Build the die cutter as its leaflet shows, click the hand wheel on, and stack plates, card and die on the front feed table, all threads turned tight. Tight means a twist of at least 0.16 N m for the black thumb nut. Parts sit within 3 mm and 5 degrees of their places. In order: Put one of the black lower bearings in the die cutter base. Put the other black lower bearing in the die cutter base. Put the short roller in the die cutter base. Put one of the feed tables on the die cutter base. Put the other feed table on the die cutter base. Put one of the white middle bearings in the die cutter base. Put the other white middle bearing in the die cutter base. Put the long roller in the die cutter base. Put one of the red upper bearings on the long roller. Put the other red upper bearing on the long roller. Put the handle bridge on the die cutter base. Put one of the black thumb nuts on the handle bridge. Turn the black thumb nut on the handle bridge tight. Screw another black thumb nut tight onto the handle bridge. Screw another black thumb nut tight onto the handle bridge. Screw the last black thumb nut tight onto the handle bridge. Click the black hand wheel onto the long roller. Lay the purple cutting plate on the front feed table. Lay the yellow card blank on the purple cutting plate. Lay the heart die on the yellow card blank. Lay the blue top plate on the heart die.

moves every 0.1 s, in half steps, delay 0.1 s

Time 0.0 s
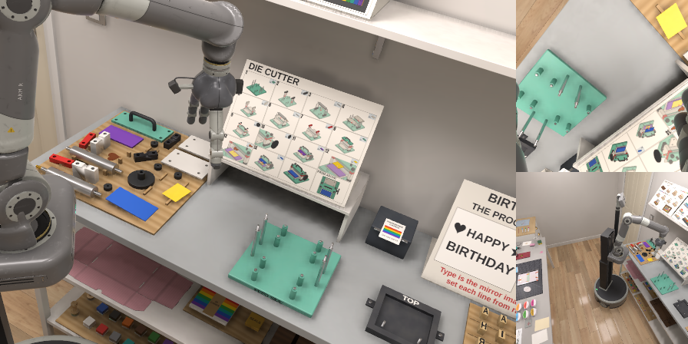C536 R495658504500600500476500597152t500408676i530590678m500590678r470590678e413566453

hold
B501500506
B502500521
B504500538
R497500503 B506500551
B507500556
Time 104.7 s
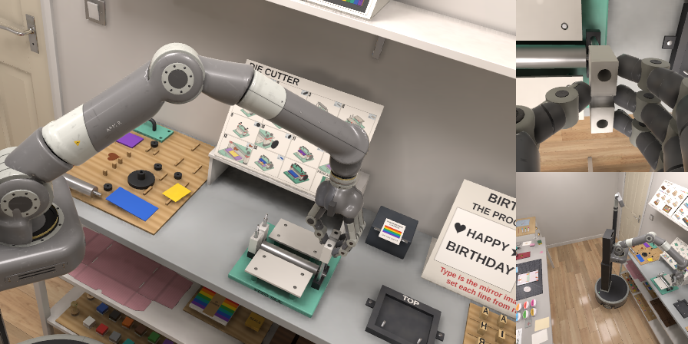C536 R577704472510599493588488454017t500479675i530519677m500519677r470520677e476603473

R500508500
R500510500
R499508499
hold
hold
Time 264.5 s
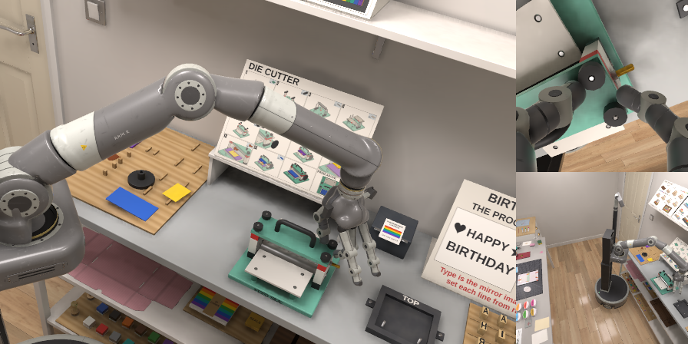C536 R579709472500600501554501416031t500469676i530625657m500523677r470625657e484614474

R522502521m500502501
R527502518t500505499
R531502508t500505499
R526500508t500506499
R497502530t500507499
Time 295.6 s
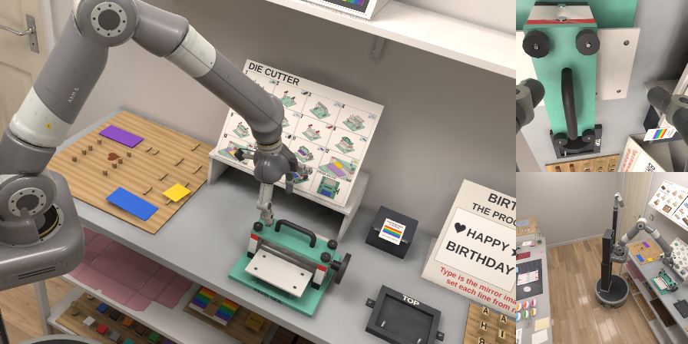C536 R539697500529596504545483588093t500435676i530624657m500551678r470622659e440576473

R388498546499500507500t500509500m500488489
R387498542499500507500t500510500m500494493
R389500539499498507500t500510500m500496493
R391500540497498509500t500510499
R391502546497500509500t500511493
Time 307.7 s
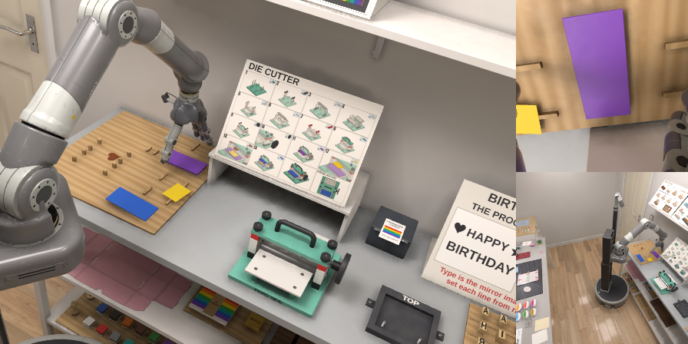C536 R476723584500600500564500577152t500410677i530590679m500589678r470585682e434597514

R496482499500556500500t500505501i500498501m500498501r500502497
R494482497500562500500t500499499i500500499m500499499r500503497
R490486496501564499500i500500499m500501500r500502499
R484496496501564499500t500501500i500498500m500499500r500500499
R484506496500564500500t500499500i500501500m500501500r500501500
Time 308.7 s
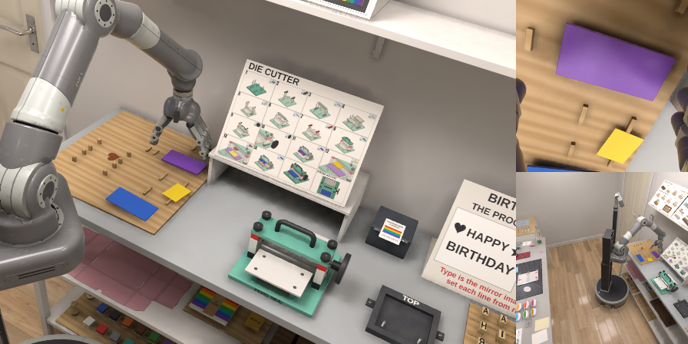C536 R472723583501600499595499470146t500415678i530586679m500585680r470586679e422598519

R501506499500522500500
R506502497
R507500496t500495498i500503499m500504499r500503499
R508500497t500498499i500501499m500502499r500501499
R506500497t500502500i500499500m500500499r500499500
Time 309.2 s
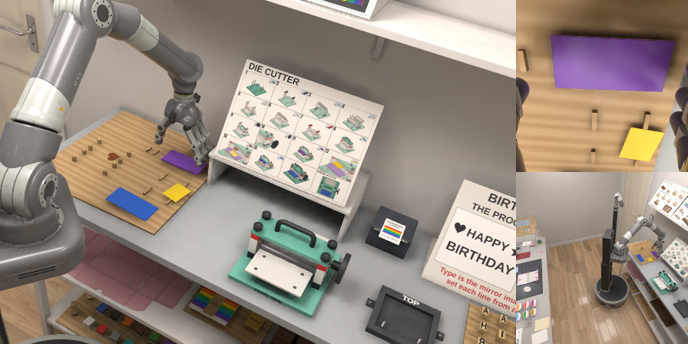C536 R473724582501600499590499456147t500415678i530587679m500586679r470587679e422598520

R504500498t500503501r500499500
Rt500496498i500500499m500501499r500500499
Rt500495498
Ri500501499
R501504499
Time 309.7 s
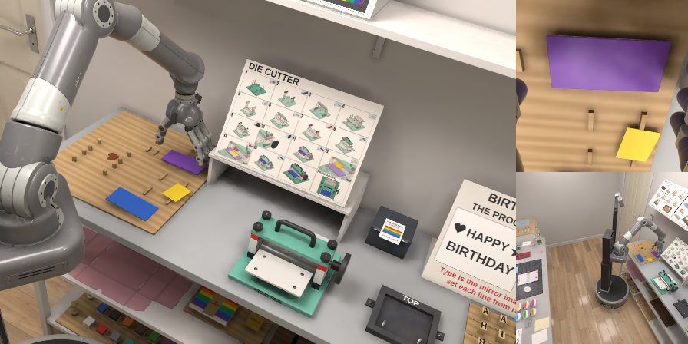C536 R473724582501600499590499457150t500413676i530586678m500586678r470586678e422598520

R503518497501502499500
R506532497
R506544497
R506546497
R501536499
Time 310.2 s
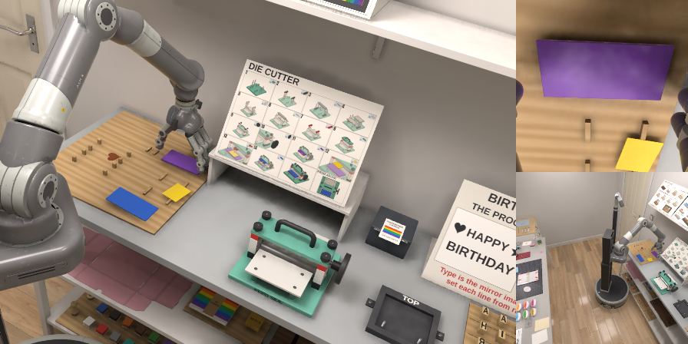C536 R474732582501600500590499456151t500412676i530586678m500586678r470586678e424603523

R499522499t500507500i500493500m500494500r500493500
Rt500509500i500495500m500495500r500494500
R500502500t500506502i500498501m500498501r500498501
Rt500502500i500496500m500497500r500497500
Rt500501500m500496500r500496500
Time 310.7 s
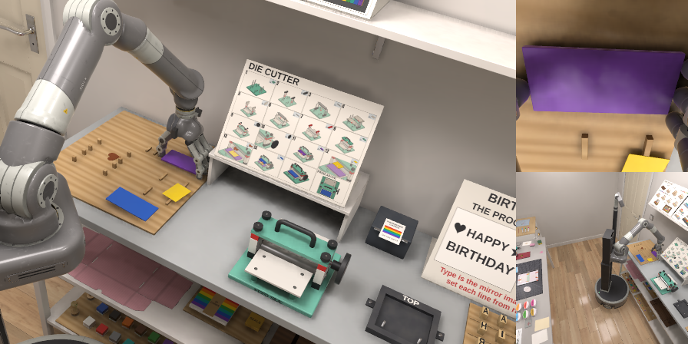C536 R475737581501600500590499456141t500418677i530582678m500582679r470582679e424604524

Ri500496499m500497499r500497499
Rt500497499i500502499m500502499r500497499
Rt500502501i500498501m500499500r500500501
Rt500509502i500495501m500496501r500497501
Rt500517503i500490502m500491502r500493502
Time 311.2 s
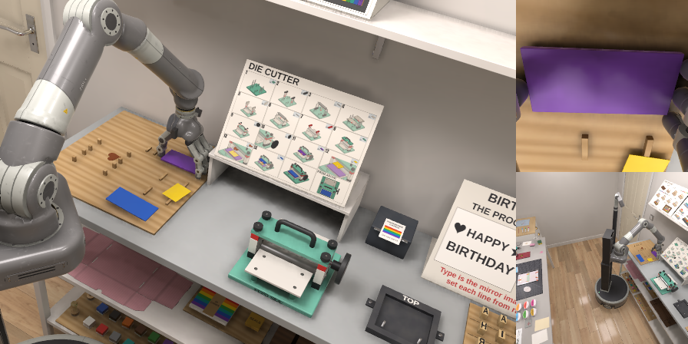C536 R475737582501600500590499456139t500417676i530579678m500580678r470577678e424604524

Rt500517503i500490502m500491502r500492501
Ri500489502m500490502
hold
hold
R494486500r500497500
R489466500
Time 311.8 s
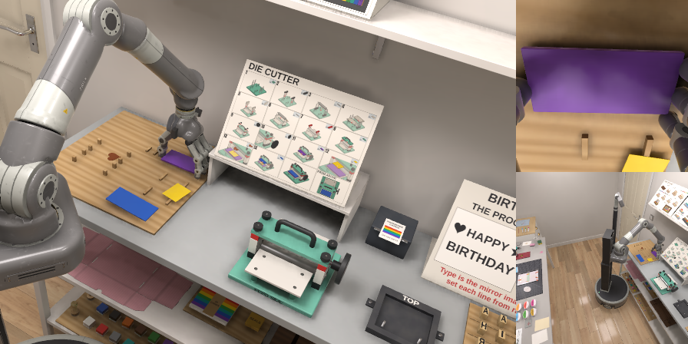C536 R474736582501600500590499456135t500420677i530578678m500579678r470573679e424603523

R483438484
R480418462
R479408453
R480408448
R488412440
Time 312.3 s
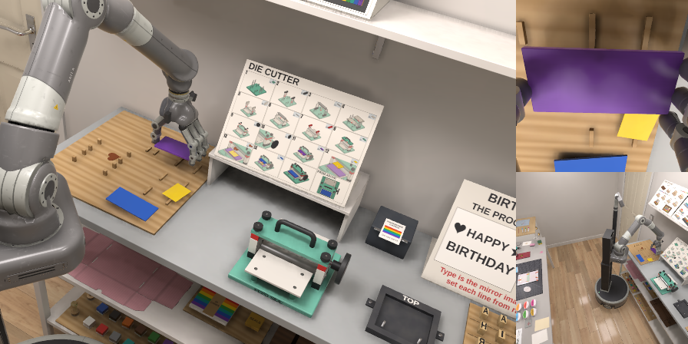C536 R469714572502600501590499456135t500420677i530578678m500579678r470573679e417587509

R501418429
R520434417
R537454411
R550474409
R558486409
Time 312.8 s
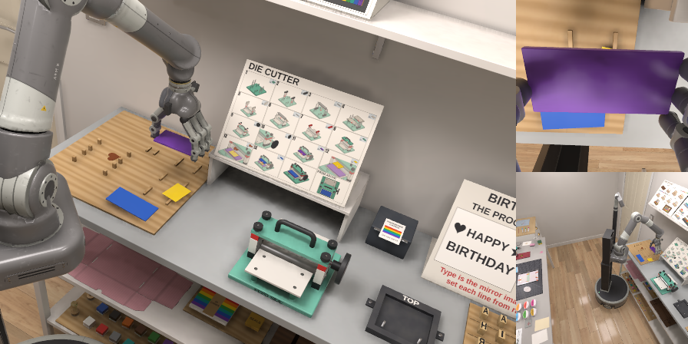C536 R475698550502600501590499456135t500420677i530578678m500579678r470573679e416575490

R564494409
R564498409e516492477
R564500412
R562500413
R564500412500502500500
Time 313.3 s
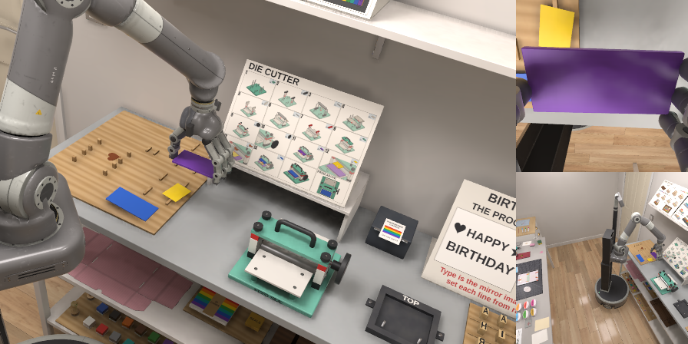C536 R492698525501600500590499456135t500420677i530578678m500579678r470573679e421573482

R565500410
R564500412
R562500413
R562498410
R562498410
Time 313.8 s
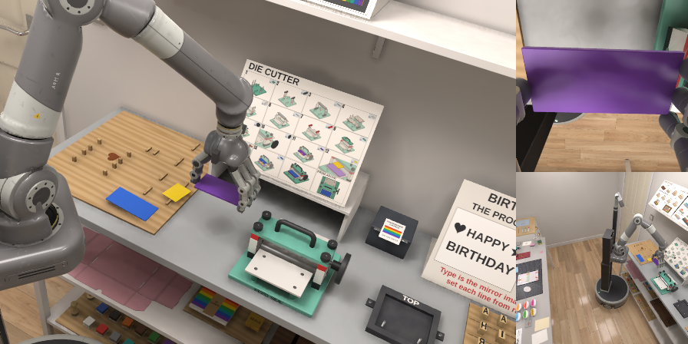C536 R510698499501600501590499455135t500420677i530578678m500579678r470573679e430573478

R564500412499502499500
R564500412
R564500412
R564500412
R564506415
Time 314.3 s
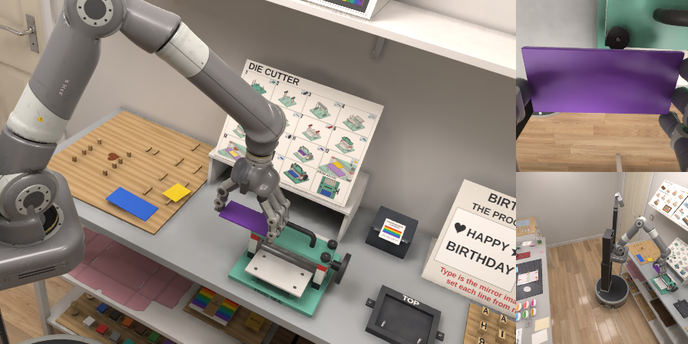C536 R527698474501600500589499455135t500420677i530578678m500579678r470573679e442577475

R566516422
R565542437r500496501e569542505
R560566457
R546584486
R530586509
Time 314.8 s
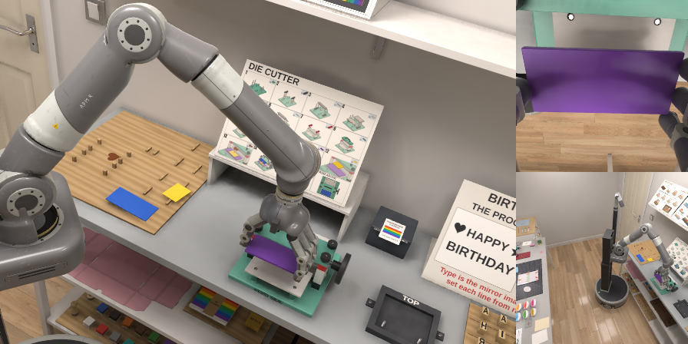C536 R544712460500600500589500455135t500420677i530578678m500579678r470573679e461589475

R516568518
R509542517
R503520511
hold
hold
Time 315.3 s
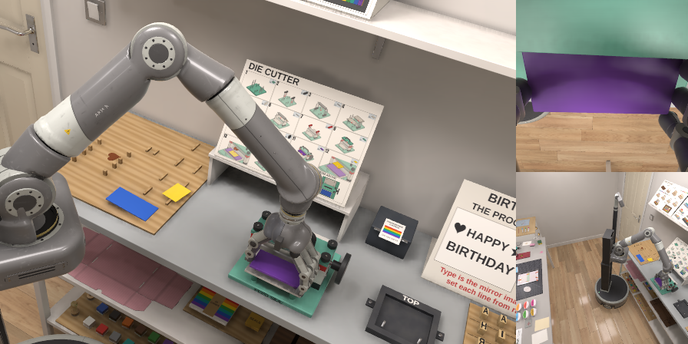C536 R546723463501600500589499455135t500420677i530578678m500579678r470573679e467595478

hold
hold
R499506501500502500500
R499512501501504499500
R500512500
R499508499t500511502i500492502m500493502r500497501
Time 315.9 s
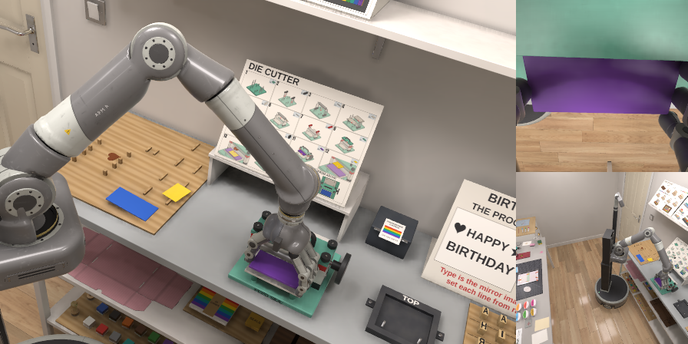C536 R546725463502600500588499453135t500420677i530578678m500579678r470573679e468596478

R500504500t500504501i500497501m500498501r500499501
R500502500t500499500i500501500m500501500r500501500
Rt500498500i500502500m500502500r500502500
Rt500496500i500503500m500503500r500503500
Rt500496500i500504500m500504500r500505500
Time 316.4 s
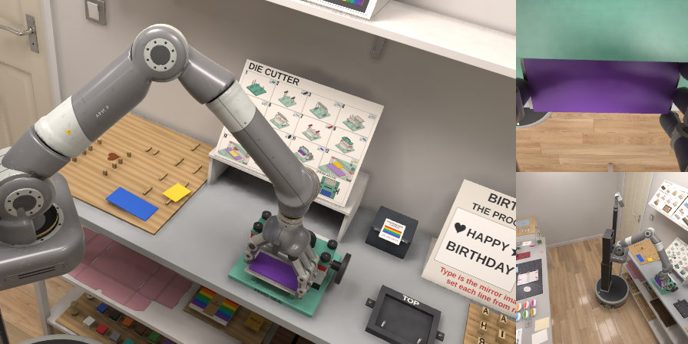C536 R546725463502600501588499453139t500419677i530580678m500581678r470575679e468596478

Rt500494500i500507500m500506500r500511499
Rt500493500
Rt500494499r500507499
Rt500497499
R500496500
